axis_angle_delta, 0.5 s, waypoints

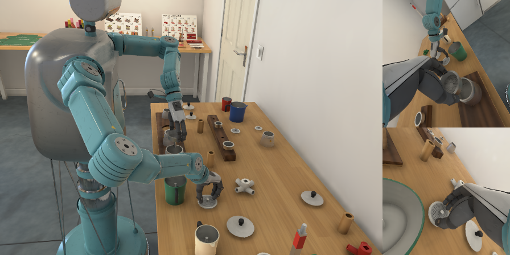R 449 -291 828, 0 0 -100, 89 46 0, 39, tips 15 18 125, 21 76 126, 4 68 126. L 355 -53 948, 0 0 -100, -31 95 0, 59, tips 15 -8 125, 21 -82 125, 4 -80 125. Base. Camera 242 -1055 1532, 15 87 -48, 99 -14 5

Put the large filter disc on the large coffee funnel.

right position: 0.0 0.0 -0.6; gripper: 2.0; thumb: 0.0 0.9 0.0; index: 0.0 -1.2 0.0; middle: 0.0 -1.2 0.0
left position: -0.5 -0.3 -4.6; rotation: -0.79 0.38 -0.49 0.4; gripper: 4.4; thumb: 0.0 -1.0 -0.1; index: 0.0 0.6 -0.1; middle: 0.0 0.5 -0.1
base: 0.0 0.0 0.0
